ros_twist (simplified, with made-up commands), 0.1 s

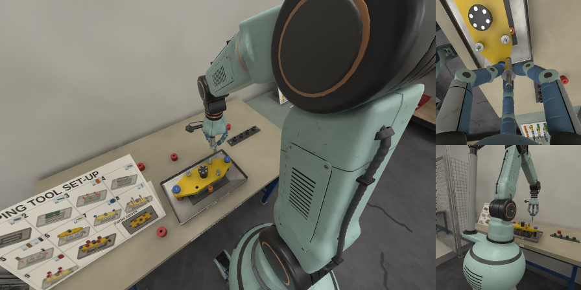R 382 -60 209, 1 -1 -100, 71 -71 2, 16, tips 0 -16 146, 15 8 146, -13 7 146. Base. Camera 35 166 694, 53 -37 -77, -57 -82 0

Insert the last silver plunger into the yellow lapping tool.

twist: {linear: {x: -0.099, y: 0.207, z: -0.006}, angular: {x: -0.01, y: 0.02, z: 0.07}}
gripper: {position: 0.001}
thumb: {thumb_x: 0.000, thumb_y: 0.000, thumb_z: 0.000}
index: {index_x: 0.000, index_y: 0.000, index_z: 0.000}
middle: {middle_x: 0.000, middle_y: 0.000, middle_z: 0.000}
cmd_vel: {linear: {x: 0.000, y: 0.000}, angular: {z: 0.00}}
